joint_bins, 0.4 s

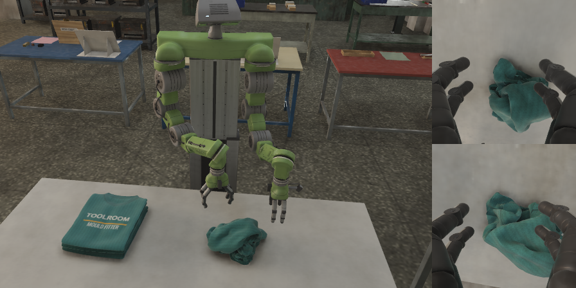R joints -33 -21 70 60 125 141 54, 408 18 163, 0 0 -100, -25 97 0, 89, tips 18 -53 147, 18 53 147, -18 53 147, -18 -53 147. L joints 10 -16 59 69 120 148 -74, 467 267 161, 0 0 -100, 100 -5 0, 90, tips 18 53 147, 18 -53 147, -18 -53 147, -18 53 147. Torso joints 801. Base. Camera 1604 5 1160, -86 0 -51, 0 100 1

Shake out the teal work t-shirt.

127 131 126 125 128 128 128 181 128 128 128 128 128 128 128 128 128 128 128 128 129 131 125 127 129 128 134 182 128 128 128 128 128 128 128 128 128 128 128 128 128 128 128 128
